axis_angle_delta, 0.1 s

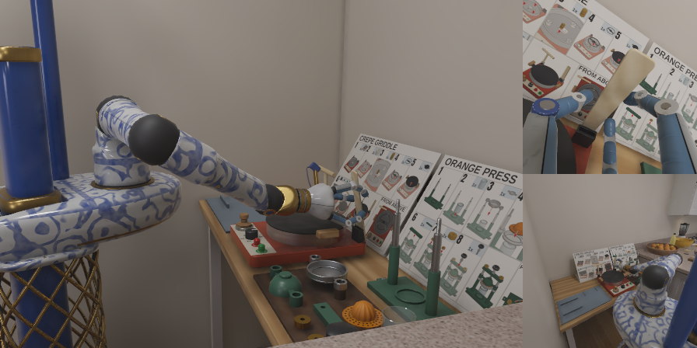R 518 -406 143, 94 -32 -12, -32 -95 0, 46, tips 0 -35 147, 25 14 145, -25 14 146. Base. Camera -349 -1110 462, 60 77 -22, 79 -62 0

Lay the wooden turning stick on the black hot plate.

gripper: 5.7; thumb: 0.0 -0.3 0.0; index: 0.7 0.4 0.1; middle: -0.6 0.4 0.1
base: 0.0 0.0 0.0
